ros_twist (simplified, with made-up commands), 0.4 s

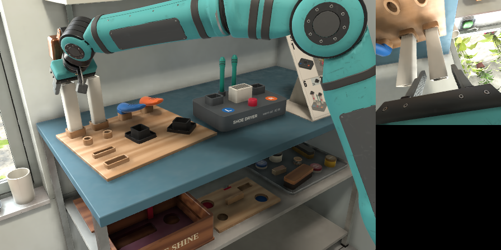R 914 367 169, 71 0 -71, 0 100 0, 62. Camera -53 698 471, 71 -57 -41, -64 -77 -3

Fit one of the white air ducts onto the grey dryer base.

twist: {linear: {x: 0.011, y: -0.001, z: -0.013}, angular: {x: 0.00, y: 0.01, z: 0.00}}
gripper: {position: 0.022}
